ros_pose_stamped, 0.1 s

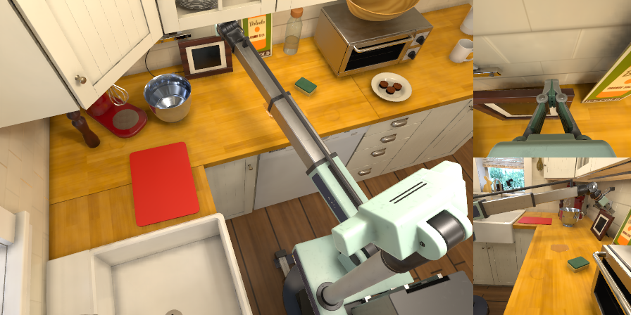R 1152 240 1135, 79 -1 -61, -2 -100 0, 0. Base. Camera -110 504 2097, 50 -13 -86, -27 -96 -1
pose: {position: {x: 1.1525, y: 0.2401, z: 1.1347}, orientation: {x: 0.899, y: -0.007, z: 0.439, w: 0.005}}
gripper: {position: 0.0000}
base: {forward: 0.0000, left: 0.0000, turn_left: 0.000}

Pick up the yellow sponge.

pose: {position: {x: 1.1450, y: 0.2350, z: 1.1387}, orientation: {x: 0.893, y: -0.014, z: 0.450, w: 0.009}}
